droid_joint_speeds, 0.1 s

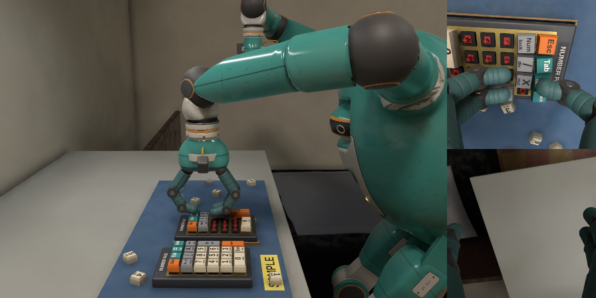R joints 125 69 -67 119 116 -98 -9, 392 -133 221, 0 0 -100, 0 100 0, 126, tips 0 -75 146, 12 74 147, -12 74 147. L joints 93 96 -74 110 -82 79 42, 453 382 45, -1 1 -100, 100 10 -1, 24, tips 0 23 130, 12 -18 131, -12 -19 131. Torso joints 403. Camera 337 1071 349, 11 -96 -25, -99 -12 -1

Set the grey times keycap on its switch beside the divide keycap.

[0.00, 0.00, 0.00, 0.01, 0.00, 0.00, 0.00, 0.00, 0.000, 0.000, 0.000, 0.000, 0.000, 0.000, 0.000, 0.000, 0.000, 0.06, -0.14, 0.01, -0.25, 0.39, 0.52, -0.15, 0.80, 0.000, -0.013, -0.001, 0.000, -0.013, 0.000, 0.000, 0.000, 0.000, 0.000]
